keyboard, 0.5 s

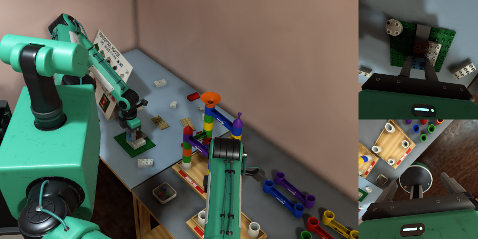R 124 866 644, 0 100 0, 8 0 -100, 110. L -194 1188 1261, 0 100 0, 61 0 -79, 30. Base. Camera 1234, 1 65 76, 100 -2 0

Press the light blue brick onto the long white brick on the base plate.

R> s2 L> f16 s1 x11
